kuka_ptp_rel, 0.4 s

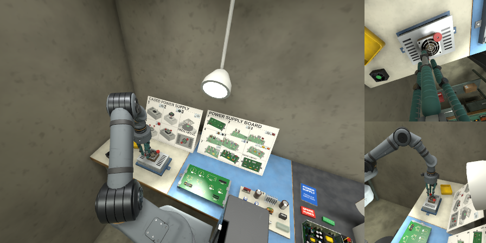R joints 7 52 52 91 -11 43 -2, 427 -376 107, 0 0 -100, -93 -38 0, 30. Torso joints 864. Base. Camera -25 92 886, 32 -69 -65, -91 -42 0

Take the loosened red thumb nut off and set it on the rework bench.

PTP_REL {A1 -4.43, A2 5.39, A3 1.39, A4 -3.45, A5 -0.58, A6 2.19, A7 44.94}
